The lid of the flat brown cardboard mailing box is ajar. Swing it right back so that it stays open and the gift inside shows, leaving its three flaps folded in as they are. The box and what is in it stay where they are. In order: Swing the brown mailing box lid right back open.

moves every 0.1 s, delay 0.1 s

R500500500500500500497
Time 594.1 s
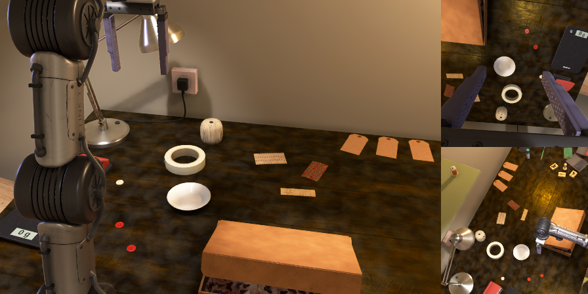C533 R462583441500600500401500517080e454539371

R501504499499500499500
R502509497498499496497
R505520493496498492500
R508532489494497487497
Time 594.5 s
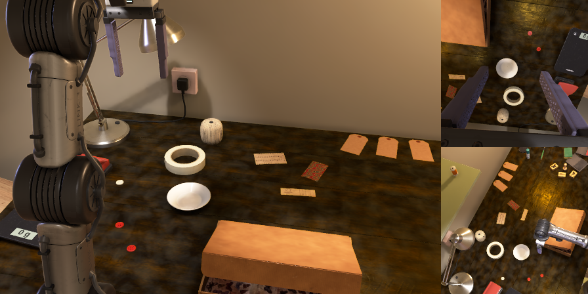C533 R463586440504600498401505516074e454539371

R510538486492497484500
R510540485492497483497
R510541486492497484500
R510541486492497484497
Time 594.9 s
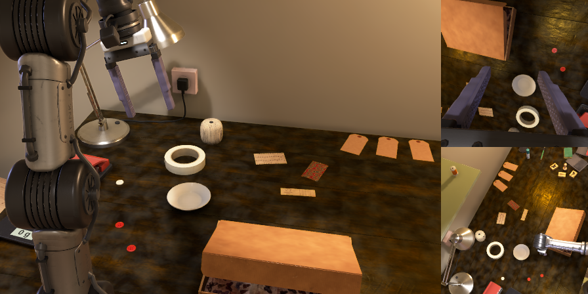C533 R467603434528595487405529509068e451539369

R510540486492496484500
R510540486492496484497
R509540486492497483500
R509539486492497483497
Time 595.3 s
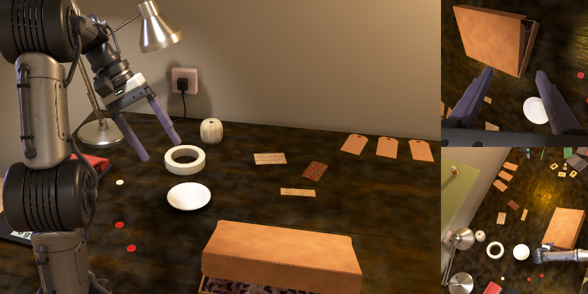C533 R472621428551583478415553499062e448541373

R509538487492497484500
R509537487492497484500
R509537487492496484500
R508536487492496484500
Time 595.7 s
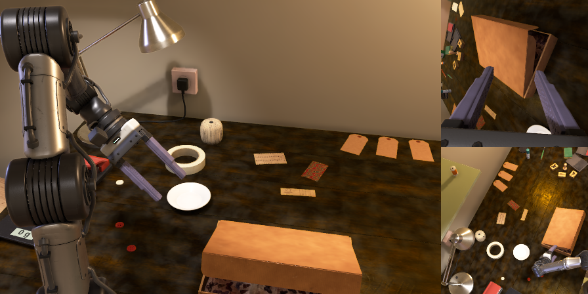C533 R476638422572564471431572487059e443548385

R507534488492497484500
R508533489492497484500
R507532489492497484500
R506530490492497484500
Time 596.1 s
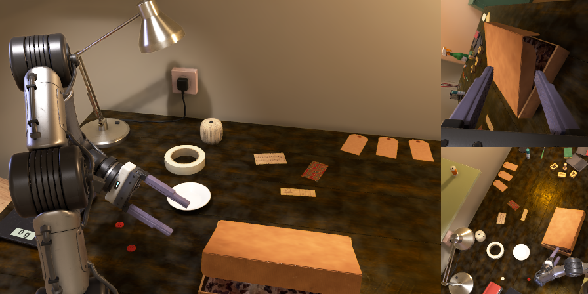C533 R479653416586540469452584474059e436562400

R505524492494497487500
R504515495496498492500
R502508498498499496500
hold
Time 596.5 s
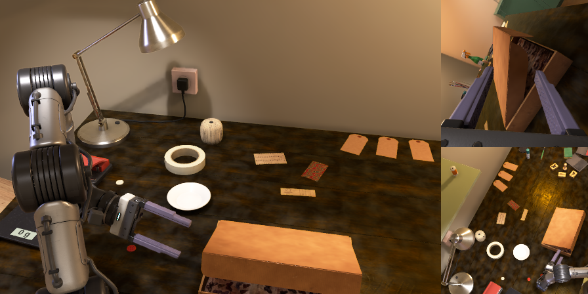C533 R481662413593522470468588466059e430578411

hold
R500500500500500500500
R505504497499498496500
R511507494498495491500
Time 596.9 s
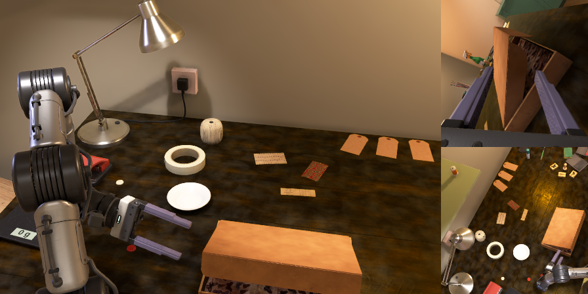C533 R482663413593520470470589465059e429580412

R519508492498494488500
R525506492498494487500
R526503492498495490500
R525501494499497495497
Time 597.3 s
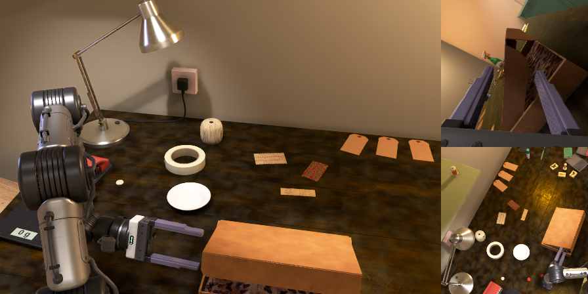C533 R491666410597502478489591460059e430591417

R519501496500499498500
R511500498500500499497
R505496500497500500500
R502492502494500501497
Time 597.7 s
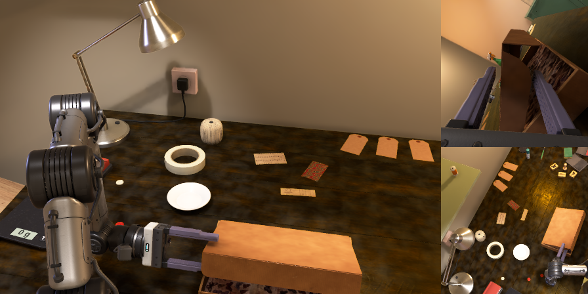C533 R498666408598498479493591459053e437594419

R501485506489500502500
R501479510484500503497
R502477512482500504500
R502477514482500503497
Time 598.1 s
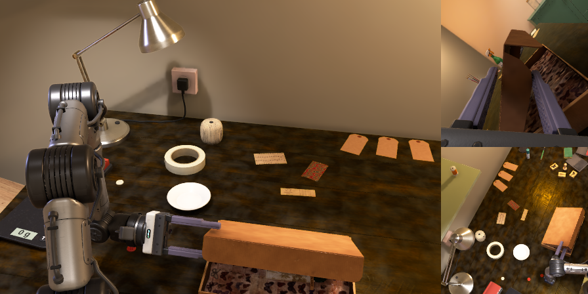C533 R498659411598499480489581442047e438588417

R502478515482500503500
R503480516481500503497
R504481517481500503500
R503482519482500503497
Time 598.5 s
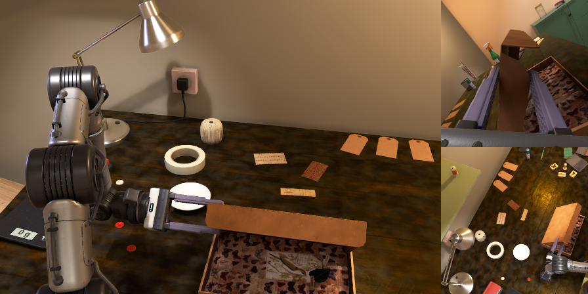C533 R500649418598498480485561422042e440580415

R503484521482500503500
R504485521482499503497
R504486522482499503500
R504488523481500503500
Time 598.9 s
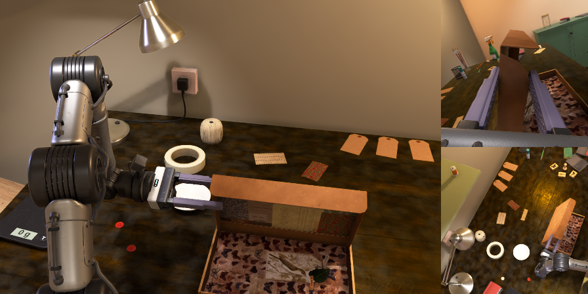C533 R501642427598498481483536408040e442576414

R504490524482500503500
R504491524482500503500
R504493525482500503500
R505495525482500503500
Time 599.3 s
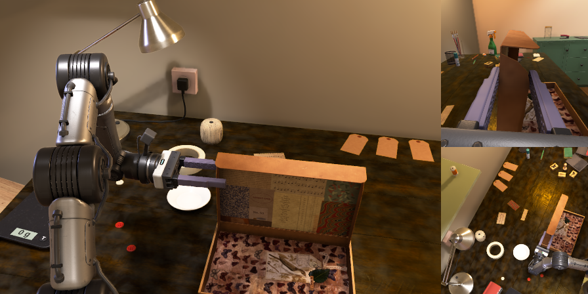C533 R503639436598498481482512402040e444575416

R505498526482499503500
R504499526481499503500
R504501525481500503500
R505503525482500503500
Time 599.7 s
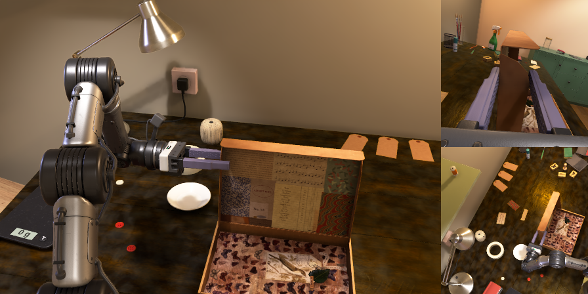C533 R505637449598497482482480404040e446578419

R505505525482500503500
R504507525481500504500
R504510524481499504500
R504512523481499503500
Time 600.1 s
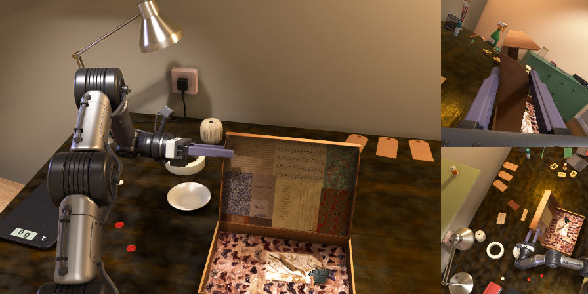C533 R507640460598498483484453413040e448584424

R504514522481499503500
R504516521481499503500
R504518520481499503500
R504520518482499503500
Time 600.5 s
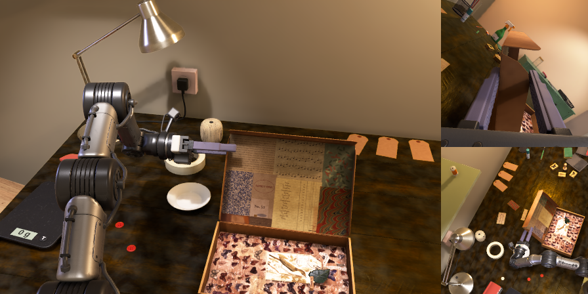C533 R509646470599498484487430430040e449593429

R503521517482499503500
R503523516481499503500
R503523514481498504500
R503523512483498504500
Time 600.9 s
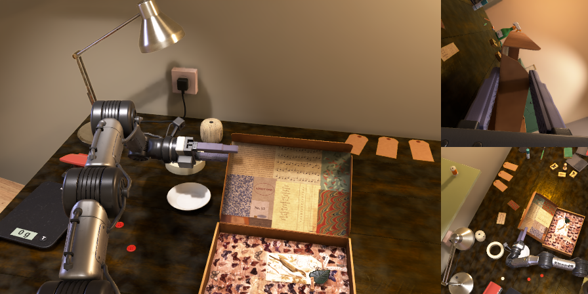C533 R510653477599498486491414449040e449604433

R502517509488499502500
R501511506492499501500
R501506502
hold
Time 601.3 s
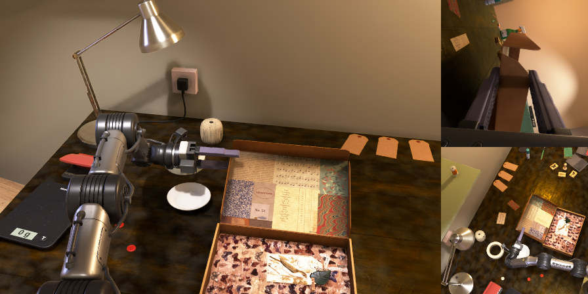C533 R511660482599499488495405468040e450612435

hold
R500501500500500500510
hold
hold
hold
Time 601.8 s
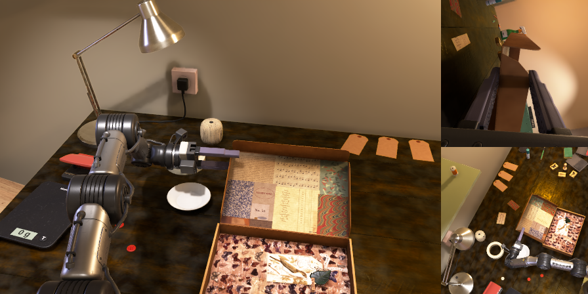C533 R511661482599499488496405468040e450613435

hold
hold
hold
hold
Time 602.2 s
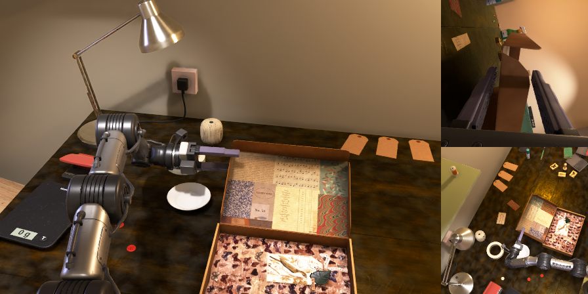C533 R511661482599499488496405468050e450613435

R495499501500500500520
R487499502
R476499503
R466498505
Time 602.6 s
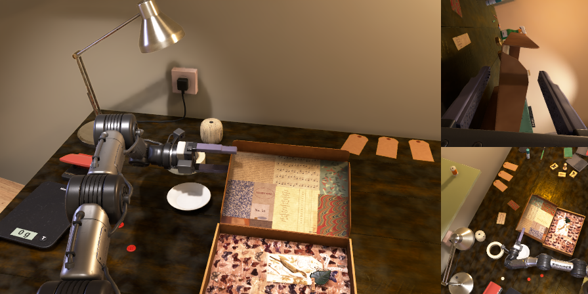C533 R509661482599499488496405468070e448613435

R459493506
R458487506
R464483505
R474482504
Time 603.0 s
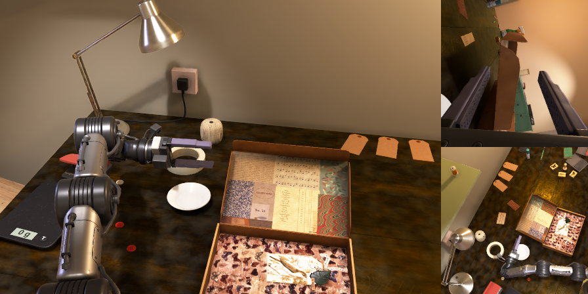C533 R492657485599499488496405468070e438614434

R485486502
R494494501
hold
R500500500
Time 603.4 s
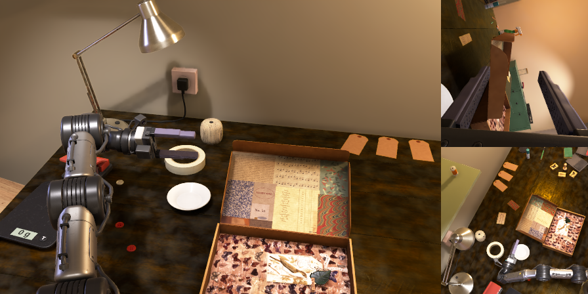C533 R484652486599500488496405468070e434612433

hold
hold
hold
hold
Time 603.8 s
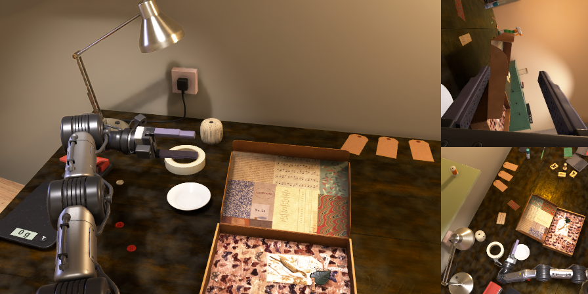C533 R484652486599499488496405468070e433612433

hold
hold
hold
hold
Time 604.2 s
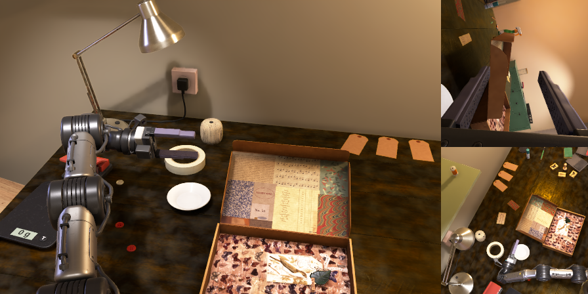C533 R484652486599499488496405468070e434612433

done
